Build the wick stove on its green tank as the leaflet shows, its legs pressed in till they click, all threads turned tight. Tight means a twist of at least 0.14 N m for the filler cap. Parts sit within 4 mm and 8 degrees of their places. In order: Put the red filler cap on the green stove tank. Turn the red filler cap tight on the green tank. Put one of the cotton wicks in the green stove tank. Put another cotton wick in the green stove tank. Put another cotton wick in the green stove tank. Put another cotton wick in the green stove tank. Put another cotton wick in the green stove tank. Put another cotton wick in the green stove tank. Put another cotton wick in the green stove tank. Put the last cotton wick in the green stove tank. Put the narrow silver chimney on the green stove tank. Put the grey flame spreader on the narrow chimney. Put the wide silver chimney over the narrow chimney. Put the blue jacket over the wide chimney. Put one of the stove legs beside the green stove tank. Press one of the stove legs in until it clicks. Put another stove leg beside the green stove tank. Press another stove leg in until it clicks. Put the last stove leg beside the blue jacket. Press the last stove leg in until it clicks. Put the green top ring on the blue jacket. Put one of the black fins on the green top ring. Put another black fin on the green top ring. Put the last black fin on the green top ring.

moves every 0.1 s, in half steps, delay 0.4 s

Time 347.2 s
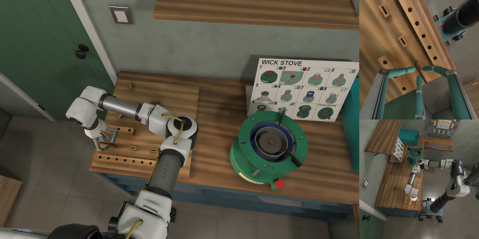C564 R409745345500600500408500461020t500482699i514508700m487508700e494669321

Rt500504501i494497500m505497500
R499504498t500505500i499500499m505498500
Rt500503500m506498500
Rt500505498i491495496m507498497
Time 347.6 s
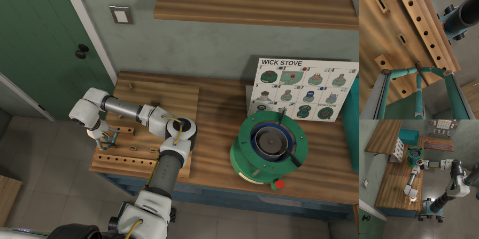C564 R409749345500600500408500461009t500487699i509505700m491504700e494671320

Rt500508497i485492495m510495495
Rt500511495i482490493m514493493
R497498499
Rt500509496i483490493m513495494
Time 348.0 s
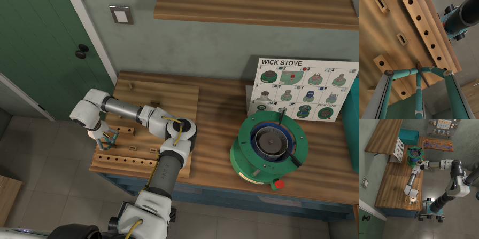C564 R409750345500600500408500461004t500491700i510505700m495502700e494671320

Rt500508497
R497494499
R497474499500498500500
R499450498500494500500
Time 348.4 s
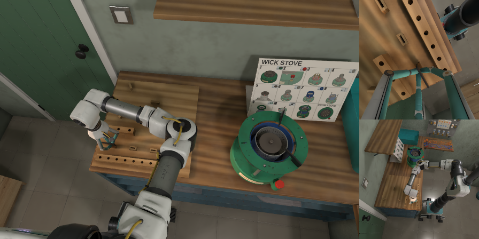C564 R409750345500600500408500461001t500493698i508505700m495501699e494671320

R505420498500476500500
R515398493500456500500e525438511
R534386489500436500500m513496495
R558384483500424500500
R585392479500418500500
